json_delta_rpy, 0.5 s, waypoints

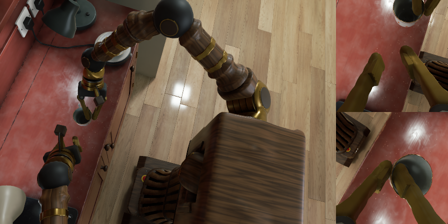R 495 -143 150, -7 56 -82, 96 27 10, 3. L 520 -18 208, 20 -53 -82, -86 -49 11, 26. Camera 318 124 1037, -8 -37 -93, -96 -22 17

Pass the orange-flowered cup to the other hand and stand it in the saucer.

{"right": {"position": {"x": 7.2, "y": -179.2, "z": -5.0}, "rotation": {"roll": 0.1, "pitch": -0.3, "yaw": -36.8}, "grip": 0.00}, "left": {"position": {"x": 0.1, "y": -0.3, "z": 0.0}}}
